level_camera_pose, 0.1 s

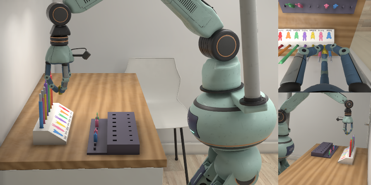R -261 373 1445, 0 100 0, -43 0 -90, 7, tips 0 -11 146, 10 5 146, -11 5 147. Base. Camera 558, 0 26 97, 100 -2 0
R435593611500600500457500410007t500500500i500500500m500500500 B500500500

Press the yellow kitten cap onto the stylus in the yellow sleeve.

R426587619499600500457500410000t500511494i485492490m517491490
